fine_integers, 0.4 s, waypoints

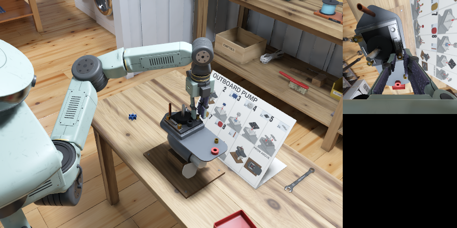R 758 31 262, 0 0 -100, 97 -24 0, 19. Base. Camera 112 -639 1008, 48 61 -63, 79 -61 0
75778,3107,26186,-24769,-19323,46,1901,0,0,0

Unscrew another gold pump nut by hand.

75770,3112,26148,-30852,-5893,48,1902,-2,17,1
